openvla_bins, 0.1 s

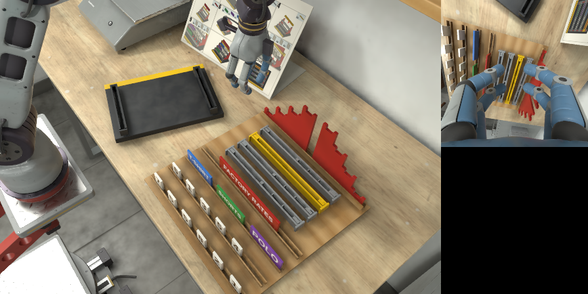R 65 -160 927, -1 60 80, 62 -63 48, 30, tips 18 -23 147, 18 23 146, -18 23 146, -18 -23 146. Base. Camera 900, 0 -60 -80

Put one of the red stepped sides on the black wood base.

147 127 132 128 135 137 60 128 128 128 128 128 128 128 128 128 128 128 128 128 128 128
